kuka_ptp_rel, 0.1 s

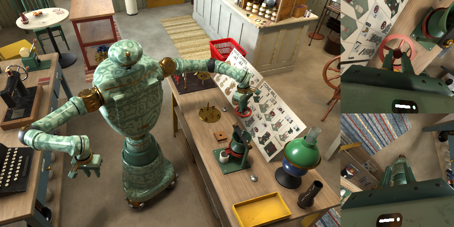R joints 107 79 -88 116 -126 126 33, 386 -391 272, -1 0 -100, -64 -77 0, 34. L joints 50 73 -29 95 114 -116 -127, 473 498 222, 22 0 -98, 1 -100 1, 23. Torso joints 347. Base. Camera 1062 -408 1174, -60 40 -69, 58 81 -4

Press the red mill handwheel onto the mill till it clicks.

R: PTP_REL {A1 0.03, A2 0.06, A3 0.02, A4 0.11, A5 0.00, A6 0.03, A7 0.03}
L: PTP_REL {A1 -0.09, A2 0.11, A3 0.05, A4 0.09, A5 0.03, A6 0.10, A7 -0.03}
L: GRIP(0.4)
SET_base({forward 7.4, left -2.4, turn_left 0.04})
